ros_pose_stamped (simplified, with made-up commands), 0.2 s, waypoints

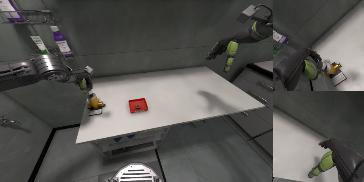R 474 -364 307, 0 0 -100, 100 0 0, 96, tips 15 -12 123, 21 106 124, 4 106 125, -13 107 122, -28 104 102. L 475 255 155, 2 1 -100, -100 -8 -2, 31, tips 15 -22 124, 24 -68 126, 7 -68 126, -10 -40 64, -22 -39 58. Camera 104 -2 494, 72 -1 -69, -2 -100 0
right_pose: {position: {x: 0.4742, y: -0.3643, z: 0.3066}, orientation: {x: -0.707, y: -0.707, z: 0.001, w: 0.001}}
right_gripper: {position: 0.0960}
right_thumb: {thumb_x: 0.0149, thumb_y: -0.0120, thumb_z: 0.1231}
right_index: {index_x: 0.0211, index_y: 0.1056, index_z: 0.1242}
right_middle: {middle_x: 0.0040, middle_y: 0.1063, middle_z: 0.1253}
right_ring: {ring_x: -0.0125, ring_y: 0.1067, ring_z: 0.1216}
right_little: {little_x: -0.0281, little_y: 0.1044, little_z: 0.1022}
left_pose: {position: {x: 0.4749, y: 0.2549, z: 0.1552}, orientation: {x: -0.735, y: 0.678, z: -0.003, w: 0.009}}
left_gripper: {position: 0.0311}
left_thumb: {thumb_x: 0.0146, thumb_y: -0.0222, thumb_z: 0.1244}
left_index: {index_x: 0.0239, index_y: -0.0682, index_z: 0.1259}
left_middle: {middle_x: 0.0067, middle_y: -0.0683, middle_z: 0.1257}
left_ring: {ring_x: -0.0096, ring_y: -0.0403, ring_z: 0.0638}
left_little: {little_x: -0.0215, little_y: -0.0393, little_z: 0.0577}

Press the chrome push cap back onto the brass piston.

right_pose: {position: {x: 0.4743, y: -0.3640, z: 0.3066}, orientation: {x: -0.707, y: -0.707, z: 0.001, w: 0.001}}
left_pose: {position: {x: 0.4740, y: 0.2556, z: 0.1661}, orientation: {x: -0.736, y: 0.677, z: -0.002, w: 0.008}}
left_gripper: {position: 0.0582}
left_thumb: {thumb_x: 0.0146, thumb_y: -0.0052, thumb_z: 0.1244}
left_index: {index_x: 0.0239, index_y: -0.0872, index_z: 0.1259}
left_middle: {middle_x: 0.0067, middle_y: -0.0873, middle_z: 0.1257}
left_ring: {ring_x: -0.0096, ring_y: -0.0403, ring_z: 0.0648}
left_little: {little_x: -0.0215, little_y: -0.0393, little_z: 0.0587}
